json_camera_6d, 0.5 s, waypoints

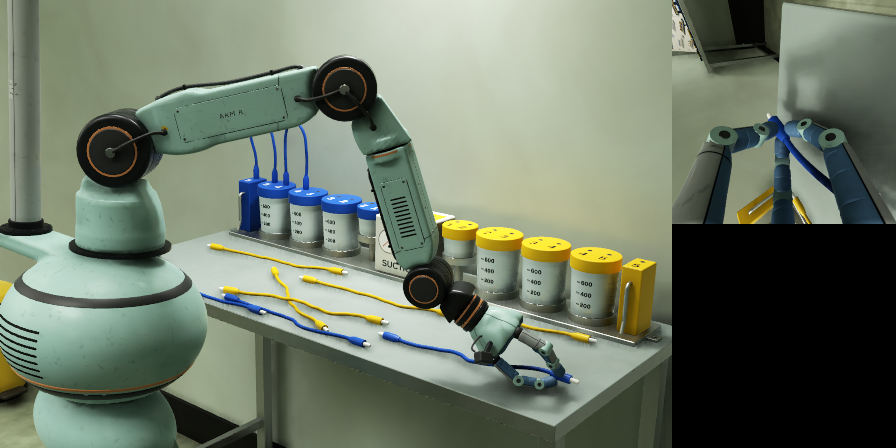R 355 244 1534, 80 59 -9, -22 43 87, 9, tips 0 -16 144, 10 3 146, -10 3 146. Base. Camera 676, 0 -96 -27
{"arm": {"position": [0.355, 0.244, 1.534], "rotation": [-0.553, 0.681, -0.480, -0.224, 0.434, 0.873], "gripper": 0.009, "thumb": [0.000, -0.016, 0.144], "index": [0.010, 0.003, 0.146], "middle": [-0.010, 0.003, 0.146]}, "base": [0.000, 0.000, 0.000]}

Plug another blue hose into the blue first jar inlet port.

{"arm": {"position": [0.355, 0.231, 1.530], "rotation": [-0.553, 0.681, -0.480, -0.224, 0.433, 0.873], "gripper": 0.009, "thumb": [0.000, -0.005, 0.138], "index": [-0.015, -0.007, 0.129], "middle": [0.014, -0.007, 0.130]}, "base": [0.000, 0.000, 0.000]}
